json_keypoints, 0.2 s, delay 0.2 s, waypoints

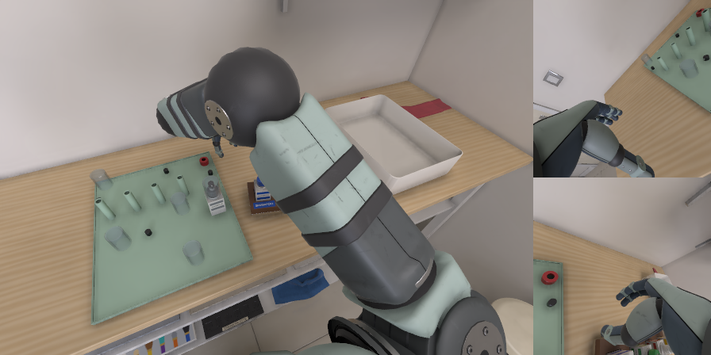R 603 -229 145, -1 0 -100, 45 -90 -1, 42, tips 12 12 104, 20 67 105, 5 66 105, -8 34 55. L 457 327 203, 0 0 -100, -100 0 0, 81, tips 13 10 103, 18 -89 104, 3 -89 105, -11 -90 102. Base. Head -33 48. Camera 121 -42 598, 55 -36 -75, -54 -84 0
{"right": {"points": [604.9, -229.3, 265.3, 589.6, -200.8, 145.6, 617.3, -256.6, 145.0], "thumb": [12.3, 11.7, 104.1], "index": [19.9, 66.9, 105.3], "middle": [5.1, 66.3, 105.4], "ring": [-8.5, 33.8, 55.1]}, "left": {"points": [457.7, 327.1, 323.1, 407.2, 327.0, 203.2, 507.8, 327.0, 203.0], "thumb": [12.6, 10.3, 103.3], "index": [17.7, -89.0, 104.3], "middle": [3.4, -89.5, 105.3], "ring": [-10.6, -90.1, 102.1]}, "base": [0.0, 0.0, 0.000], "head": [-0.574, 0.845]}

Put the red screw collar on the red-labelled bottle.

{"right": {"points": [684.5, -197.6, 245.3, 656.2, -181.8, 125.6, 710.8, -212.3, 125.0], "thumb": [11.6, 11.5, 104.1], "index": [20.5, 67.2, 105.3], "middle": [5.1, 66.5, 105.4], "ring": [-8.5, 34.1, 54.9]}, "left": {"points": [457.1, 326.7, 323.6, 406.7, 326.7, 203.6, 507.3, 326.7, 203.5]}, "base": [0.2, 0.6, 0.001], "head": [-0.571, 0.845]}
